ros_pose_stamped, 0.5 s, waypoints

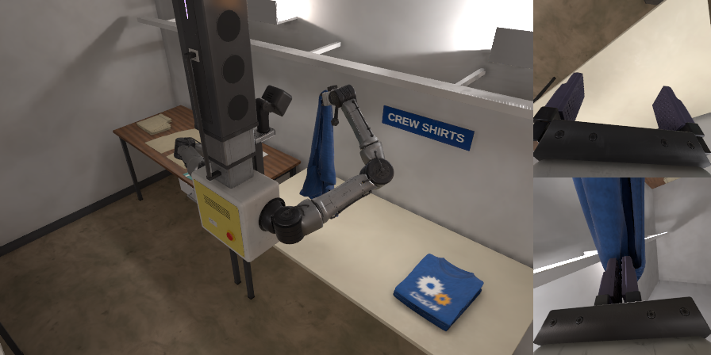R 558 30 868, 43 80 -41, -88 47 -1, 5. L 376 374 345, 1 0 -100, 72 69 0, 94. Base. Camera -673 -966 1529, 54 63 -55, 73 -68 -7
right_pose: {position: {x: 0.5575, y: 0.0300, z: 0.8682}, orientation: {x: -0.436, y: 0.718, z: 0.277, w: 0.467}}
right_gripper: {position: 0.0053}
left_pose: {position: {x: 0.3756, y: 0.3738, z: 0.3447}, orientation: {x: 0.393, y: 0.919, z: 0.000, w: 0.003}}
left_gripper: {position: 0.0940}
base: {forward: 0.0000, left: 0.0000, turn_left: 0.000}

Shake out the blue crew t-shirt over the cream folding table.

right_pose: {position: {x: 0.5537, y: 0.0310, z: 0.9166}, orientation: {x: -0.409, y: 0.712, z: 0.284, w: 0.495}}
right_gripper: {position: 0.0002}
left_pose: {position: {x: 0.3690, y: 0.3802, z: 0.3399}, orientation: {x: 0.425, y: 0.905, z: 0.000, w: 0.003}}
base: {forward: 0.0001, left: 0.0000, turn_left: 0.000}
